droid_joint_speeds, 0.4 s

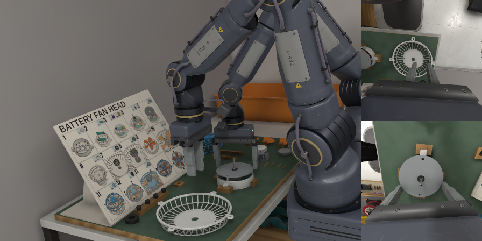R joints -43 46 -25 111 -1 34 103, 400 -53 68, 0 0 -100, 98 20 0, 104. L joints -13 5 -15 122 -23 54 12, 342 260 185, 0 0 -100, -1 100 0, 26. Torso joints 520. Base. Camera -223 1109 590, 55 -79 -27, -83 -54 -11

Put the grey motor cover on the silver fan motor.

[0.02, 0.06, 0.01, 0.00, 0.01, -0.06, -0.01, 0.18, 0.00, 0.00, 0.00, 0.00, 0.00, 0.00, 0.00, 0.76, 0.000, 0.000, 0.000, 0.000]
